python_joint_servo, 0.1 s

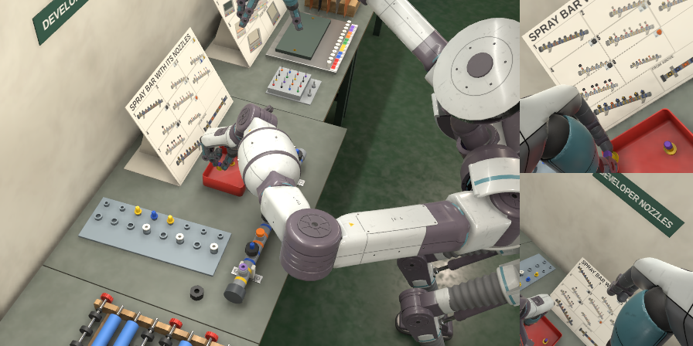R joints 147 47 -62 105 83 -108 54, 682 -195 502, 0 0 -100, 100 0 0, 119, tips 21 -14 152, 30 130 154, 6 130 155. L joints 135 27 -100 103 61 -66 70, 800 -64 94, 1 -1 -100, -97 25 -1, 0, tips 21 -42 153, 24 -70 155, 9 -55 81. Torso joints 266. Base. Camera 605 1161 1398, 4 -68 -73, -99 -10 4
right.servo_j([2.572, 0.812, -1.083, 1.828, 1.444, -1.885, 0.948])
right.gripper.move(0.119)
right.move_thumb(0.021, -0.014, 0.152)
right.move_index(0.030, 0.130, 0.154)
right.move_middle(0.006, 0.130, 0.155)
left.servo_j([2.359, 0.475, -1.748, 1.792, 1.061, -1.145, 1.222])
left.gripper.move(0.000)
left.move_thumb(0.021, -0.042, 0.153)
left.move_index(0.024, -0.070, 0.155)
left.move_middle(0.009, -0.055, 0.081)
torso.move(0.266)
base.move(0.000, 0.000, 0.000)

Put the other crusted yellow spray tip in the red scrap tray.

right.servo_j([2.571, 0.813, -1.084, 1.828, 1.444, -1.884, 0.948])
left.servo_j([2.350, 0.474, -1.751, 1.791, 1.052, -1.142, 1.226])
left.move_thumb(0.022, -0.048, 0.151)
left.move_index(0.025, -0.064, 0.153)
